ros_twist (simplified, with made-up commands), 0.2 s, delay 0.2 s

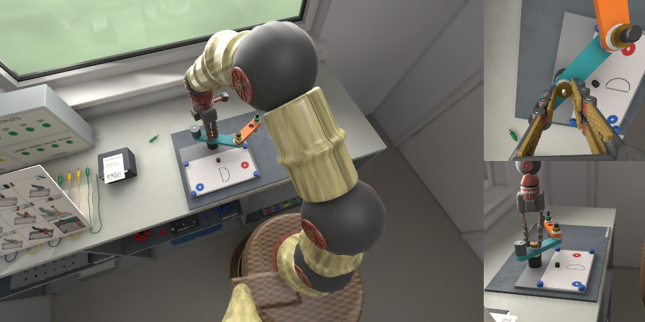R 546 264 121, 0 0 -100, -89 -46 0, 27. Camera 40 188 875, 44 -5 -90, -10 -99 0

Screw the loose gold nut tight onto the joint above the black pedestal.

twist: {linear: {x: 0.000, y: 0.000, z: 0.000}, angular: {x: 0.00, y: 0.00, z: -2.07}}
gripper: {position: 0.019}
